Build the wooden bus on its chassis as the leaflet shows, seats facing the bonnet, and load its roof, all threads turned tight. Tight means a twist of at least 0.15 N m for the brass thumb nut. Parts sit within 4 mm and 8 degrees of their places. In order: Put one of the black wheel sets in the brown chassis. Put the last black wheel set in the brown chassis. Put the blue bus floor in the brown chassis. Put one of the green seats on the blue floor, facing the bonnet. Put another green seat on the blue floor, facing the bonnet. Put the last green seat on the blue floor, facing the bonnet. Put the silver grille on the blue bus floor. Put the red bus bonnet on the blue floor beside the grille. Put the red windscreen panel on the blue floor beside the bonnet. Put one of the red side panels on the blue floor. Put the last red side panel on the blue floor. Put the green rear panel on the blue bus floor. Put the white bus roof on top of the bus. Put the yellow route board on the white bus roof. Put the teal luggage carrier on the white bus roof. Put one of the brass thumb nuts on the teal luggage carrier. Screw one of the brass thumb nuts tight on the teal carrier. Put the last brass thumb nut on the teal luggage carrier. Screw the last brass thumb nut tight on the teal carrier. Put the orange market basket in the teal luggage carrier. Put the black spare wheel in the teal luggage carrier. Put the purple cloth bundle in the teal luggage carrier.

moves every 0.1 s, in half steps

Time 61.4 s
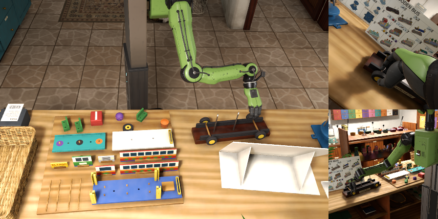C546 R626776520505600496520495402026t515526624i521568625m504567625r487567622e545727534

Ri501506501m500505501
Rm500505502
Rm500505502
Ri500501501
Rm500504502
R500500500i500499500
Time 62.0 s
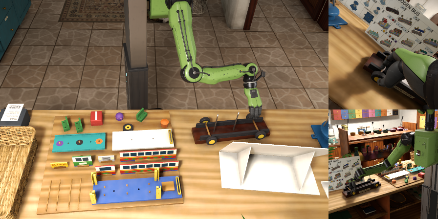C546 R626776520505600496520495402029t515526624i522572626m504569625r487567622e545727534

R500488500i500499500m500503502e499486502
R500470500i500496500e502468501
R500452500i499495500m500498500e500456500
R499444502m500496499e501452498
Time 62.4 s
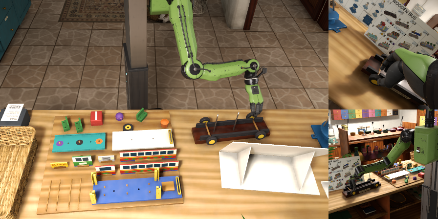C546 R626771520504600496520495402029t515526624i521569626m504571627r487567622e545722534

R500446500e501452498
R500452500m500497499e501454498
R500462500e500456503
R500476500e500468503
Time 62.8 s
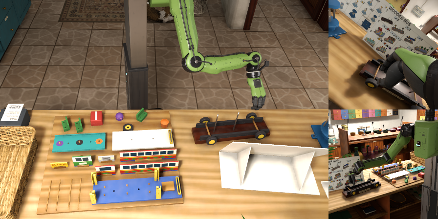C546 R626759520504600496520495402026t515526624i521567626m504567625r487567622e545712534

hold
hold
hold
hold
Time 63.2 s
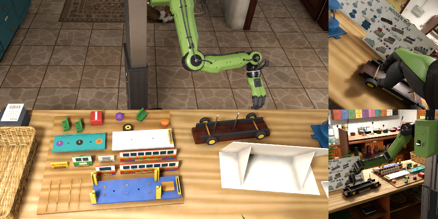C546 R626759520504600496520496402026t515526624i521567626m504567625r487567622e544710534

hold
R499458502494500500500
R500424503490502502500
R502438501
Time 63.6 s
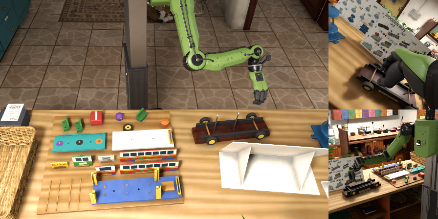C546 R626749520504600492519492402026t515526624i521567626m504567625r487567622e546708532

R500478500497500500500
hold
R500500500
hold
Rt500496501i500505501m500497498r500499500
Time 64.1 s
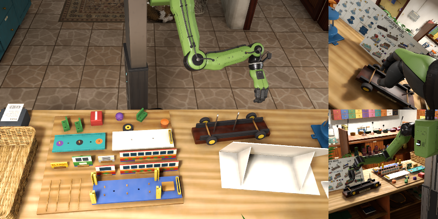C546 R626748520504600492520491402026t515526624i521567626m504567625r487567622e546707532

Rt500485502i499518502m501484486r501488493
Rt500472501i496530500m501477467r502477476
Rt501470499i495531497m501483461r502474457
Rt501475497i496521496m501494466r503487457
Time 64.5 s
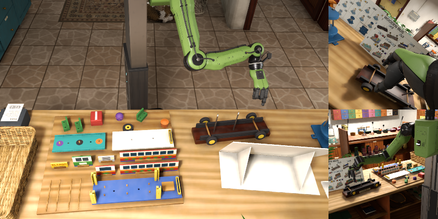C546 R626748520504600492520491402054t515501626i517596627m505544594r490543597e546707532

Rt500486497m501499484
Rm501498493r500499489
Rm500500496r500500494
R500498503502502501500t500504501i500496501m500500497
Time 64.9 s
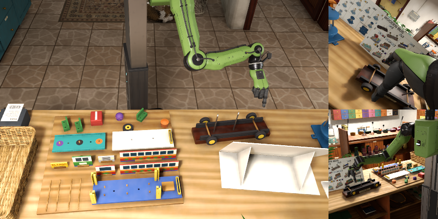C546 R626748520504600492520491402071t515488623i516605624m506543576r490539568e546707532

R507494517505506504500t500511501i500489501
R512488526508510507500t500516501i500488501
R503474508499504502500t500513500i500487500
R493464483490494496500t499512500i499487500
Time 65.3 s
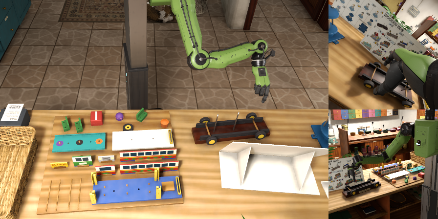C546 R627746523501600494516494401050t515503624i516592625m506543574r490540566e550708534

R489474479490492496500t499513500i499487500
Rt500514500i500487500
Rt500512500i500488500
Rt501500500i500498500
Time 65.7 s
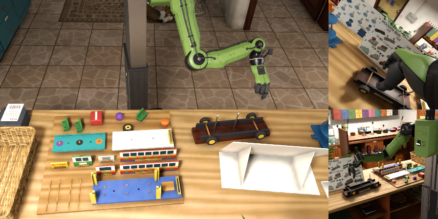C546 R626742520503599489519489402026t515518624i515575625m506543574r490540566e548706531

Rt501506499i501492499m500500498r500500499
Rt500502500i500498500m500501500r500500501
hold
Rt500502500i500498500m500500501r500500501
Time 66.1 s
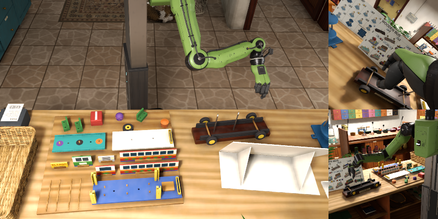C546 R626742520503599489519489402022t515521624i515572625m506544574r490540566e548706531

Rt500501500i499500500 B500500495
Rt500507499i500493499m500500499r500500499 B500500481
R498498499t500501500i500501500m500500501 B500500463
Rt500499500m500500501 B500500451
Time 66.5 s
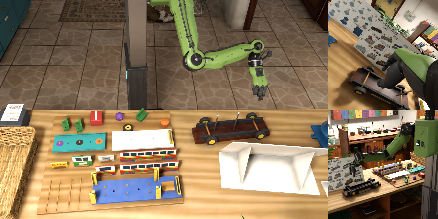C546 R621742514503599489514489402016t515525624i515568625m506543574r490540566e543706528

R495500496m500500501 B500500451
B500500462
B499500481
R503498505500500500500 B493500496
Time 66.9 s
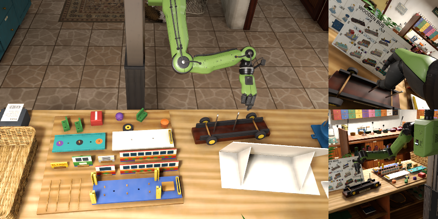C546 R607742501502599489503489401020t515522624i515571625m506543575r490540566e532706524

B481500502
B467500501
B455500499
R489496498 B445500498
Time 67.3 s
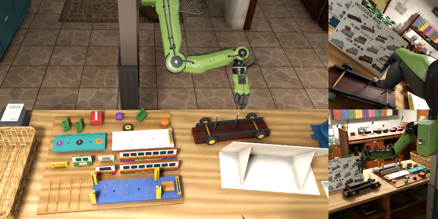C546 R600743502501599489504489401020t515522624i515571625m506543575r490540566e520706524

B439500499
B437500499
B440500500
B446500500
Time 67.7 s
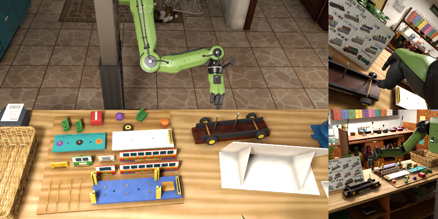C546 R573742500502599489503489401020t515522624i515571625m506543575r490540566e494706523

B456500500
B468500500
B482500500
hold
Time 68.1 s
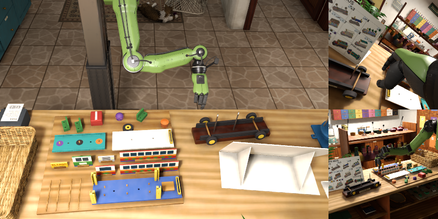C546 R554742499502599489503489401020t515522624i515571625m506543575r490540566e479706522

hold
hold
hold
hold
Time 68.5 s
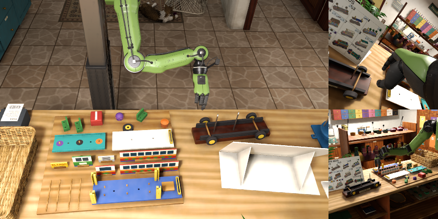C546 R556743499501599489503489401020t515522624i515571625m506543575r490540566e480706522

hold
hold
hold
R494516489497498500500
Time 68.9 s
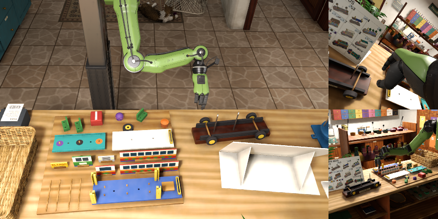C546 R556742499502599489503489401020t515522624i515571625m506543575r490540566e480706522

R484532476496494502500
R470550458493490499500
R462558443491488498500
R453558432490484496500
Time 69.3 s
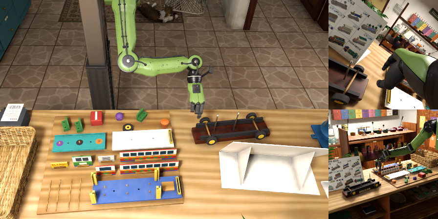C546 R550752491503599484510484402020t515522624i515571625m506543575r490540566e472704519

R448548425488480495500
R445536420488478492500
R445522417489478491500
R445510414491478492500
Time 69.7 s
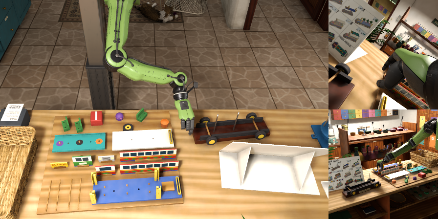C546 R541760476509597477521476405020t515522624i515571625m506543575r490540566e459691509

R446500413494480495500
R449492413498484496500
R453484411500488497500
R456480411503494497500
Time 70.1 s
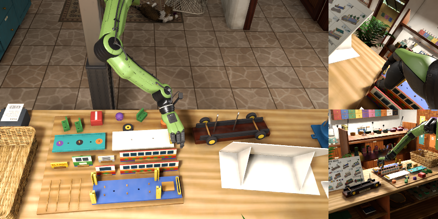C546 R529759454516596476534472410020t515522624i515571625m506543575r490540566e458671499

R455480412503502497500
R450478414504510495500
R445478417505514491500
R439486430508522488500
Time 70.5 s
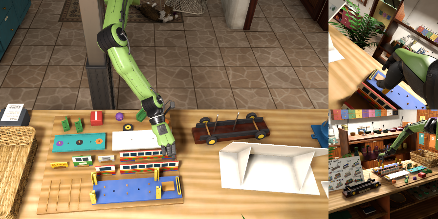C546 R519754436519596479528474408020t515522624i515571625m506543575r490540566e463660496

R433496446509526487500
R441506464509522487500
R455516479508516488500
R475522492505508491500
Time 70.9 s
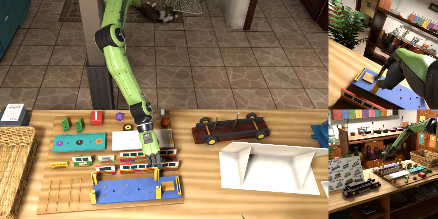C546 R508755427526595482511479403020t515522624i515571625m506543575r490540566e459662497

R493524502501502496500
R502516504
R503506503
hold
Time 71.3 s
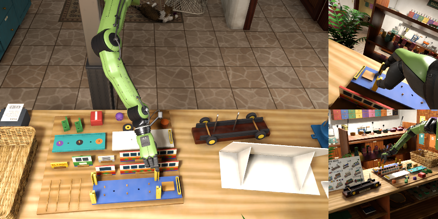C546 R507759427527595483510479403020t515522624i515571625m506543575r490540566e456667498

hold
R501498498
hold
R501498498501500498500
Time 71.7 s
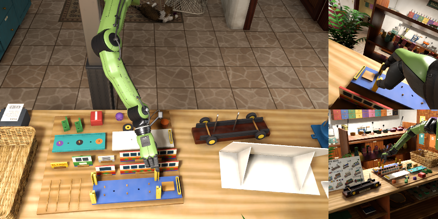C546 R507759427528595483510479403020t515522624i515571625m506543575r490540566e456667498

hold
R500498500500500500500
hold
R500500500
R500510500e500512500
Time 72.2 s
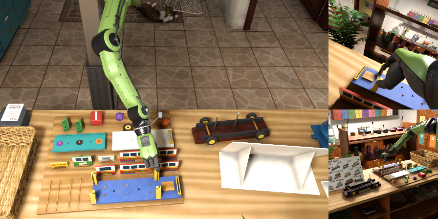C546 R507759427528594483510479403020t515522624i515571625m506543575r490540566e456667498

R500526500e500528500
R502542501e499544502
R501550498e497556503
R501550498e497554503
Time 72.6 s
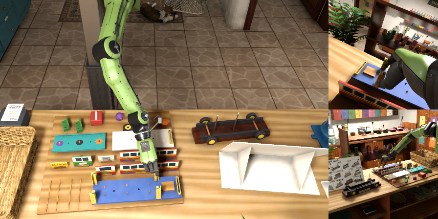C546 R507767427528594483510479403020t515522624i515571625m506543575r490540566e456676499

R500542500e503540497
R502526501e504522495
Re503508497
hold
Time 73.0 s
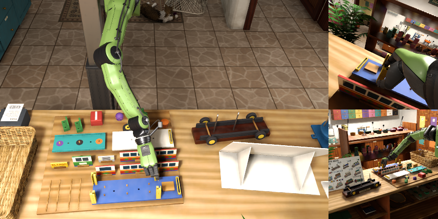C546 R507773427528594483510479403020t515522624i515571625m506543575r490540566e456682498

R499498502
hold
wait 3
R499502502
R500506500
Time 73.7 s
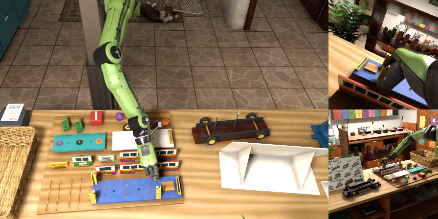C546 R507773427528594483510479403020t515522624i515571625m506543575r490540566e456682498

R500506500e500508500
R502508501e501506498
R502508501e501506498
R500508500e500508500
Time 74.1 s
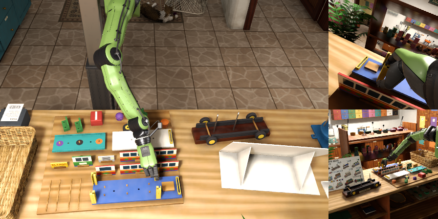C546 R507775427528594483510479403020t515522624i515571625m506543575r490540566e456683498

R500508500e500510500
R500508500e500510500
R500508500e500508500
R500506500
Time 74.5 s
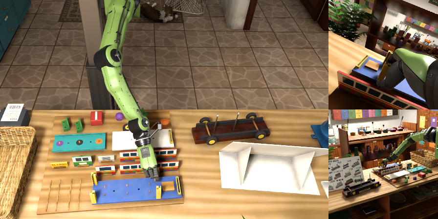C546 R507776427528594483510479403020t515522624i515571625m506543575r490540566e456685498

R502504501
R499504502
R499502502
hold
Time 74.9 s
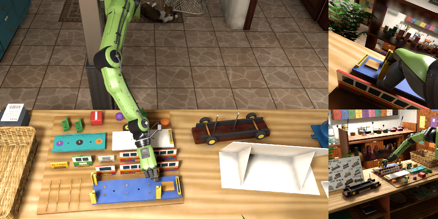C546 R507777427528594483510479403020t515522624i515571625m506543575r490540566e456686499

hold
hold
Rt500505500i500496500
hold
hold
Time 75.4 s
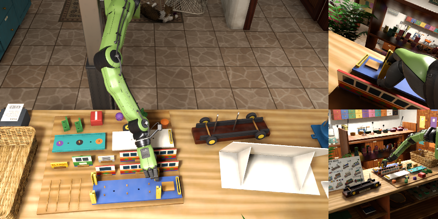C546 R507777427528594483510479403015t515526624i516568625m506543575r490540566e456686499

Rt500504500i500496500
hold
Rt500503500i500496500
Rt500503500i500496500
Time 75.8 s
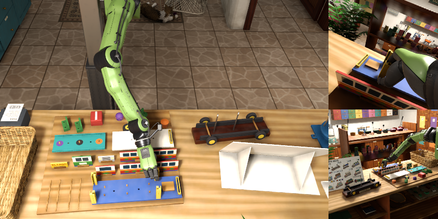C546 R507777427528594483510479403009t515530624i516564625m506543575r490540566e456686499

Rt500503500i500496500
Rt500503500i500496500
Rt499503500i499501500
Rt500499500i500499500
Rt500504499i501494498m500500499
Rt501507498i502490497m500500497r500500497
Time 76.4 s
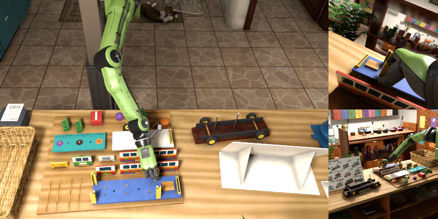C546 R507777427528594483510479403006t515532624i516562625m506544574r490540566e456686499

Rt501506498i501493498
Rm500500497r500500497
Rm500500497r500500497
Rt500506499m500500497
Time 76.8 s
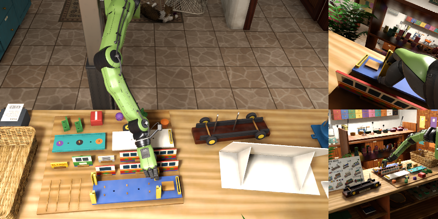C546 R507777427528594483510479403005t515532624i516561625m506544570r490540561e456686499

Ri500493498m500500497r500500497
Rm500500497r500500497
Rt501507498i501493498m500500497
Rm500500497r500501498
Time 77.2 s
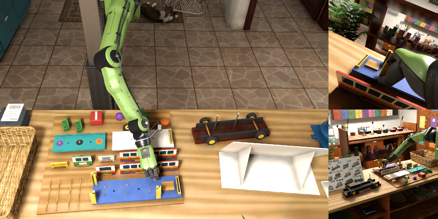C546 R507777427528594483510479403005t515533624i516561625m506544567r490541558e456686499

Rt501508498i501492498m500500497
hold
Rm500501498r499501499
Ri501491497
Rt501509497r500501499
Rr500501499
Rm500500499
Rt501510497
Ri502490497
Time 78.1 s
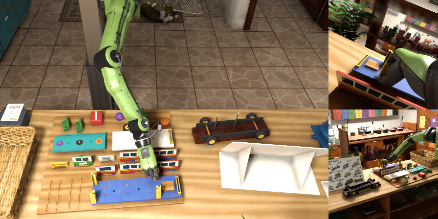C546 R507777427528594483510479403005t515533624i516561625m507545562r490543556e456686499

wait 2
R500496500t501511497
R500484500i501489497e501482498
R500468500e501468498
R500458500e500460500
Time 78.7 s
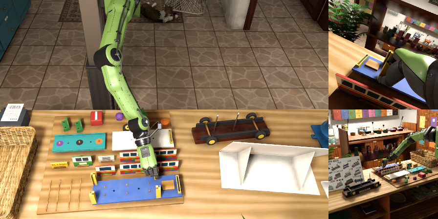C546 R507774426528594483510479403005t515533624i516561625m507545562r490543556e456683498

R499460502t501512497i502488496e500462500
R499472502t501513496i502487495e500474500
Rt500513496
R500498500499500502500
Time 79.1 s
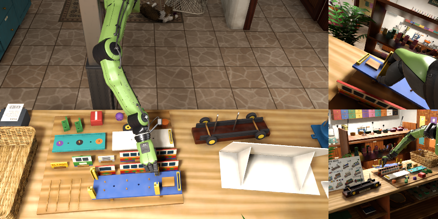C546 R507768427528594483510480403005t517533624i516561625m507545562r490543556e456677498

hold
hold
R500496503
R500492503
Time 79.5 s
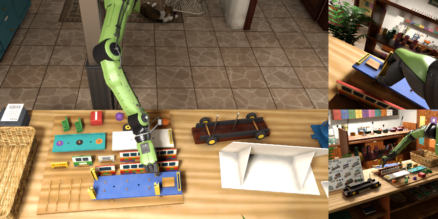C546 R507769426528594483510479403005t517533624i516561625m507545562r490543556e456678498

R499480502e501480498
R499466502t498512496e499466502
R499456502e499458502
R497458503e500460500
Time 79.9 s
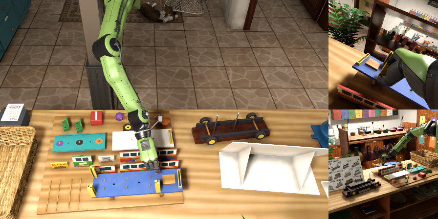C546 R507763426528594483510479403005t516533624i516561625m507545562r490543556e456671498

R497470503e500470500
hold
hold
hold
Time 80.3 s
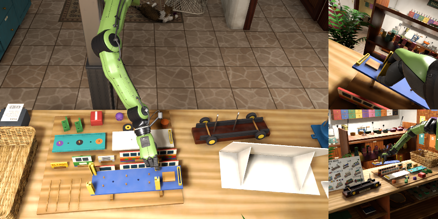C546 R507759427528594483510479403005t516533624i516561625m507545562r490543556e456668498

hold
hold
R498484499497500503500
R501476498498500506500
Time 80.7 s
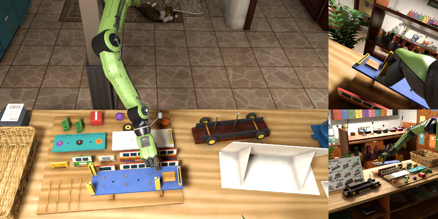C546 R507758426528595483510479403005t516533624i516561625m507545562r490543556e457667498

R514480515494498510500
R525492535491494513500
R533498556487496512500
R536502571484500510500
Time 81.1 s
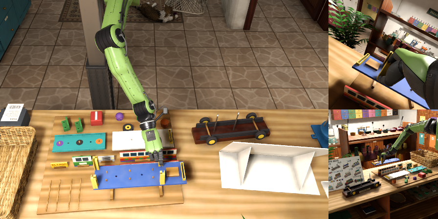C546 R512756432521595477514474405005t516533624i516561625m507545562r490543556e461661496

R530502587488504505500
R521502601493506502500
R513502607496506502500
R507502607502504501500
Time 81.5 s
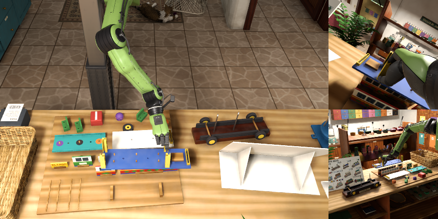C546 R516757452519594470511468406005t516533624i516561625m507545562r490543556e461661496

R504502607506500500500
R504500607508498499500
R510492604509494502500
R517482602506492502500
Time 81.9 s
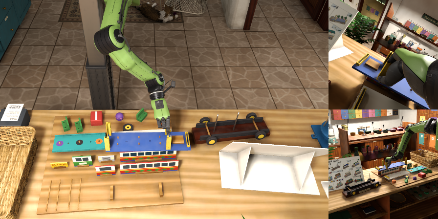C546 R518756475520595475513472405005t516533624i516561625m507545562r490543556e460662496

R521468601503492503500t498513496
R521456598502492501500
R518442588497494500500
R516434575494496500500
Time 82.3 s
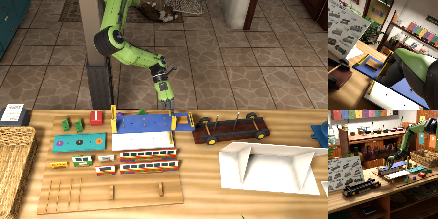C546 R522747495520595477518473405005t516533624i516561625m507545562r490543556e459664497

R512438553492498501500
R506450532492498501500
R504472514
R502490504497500500500
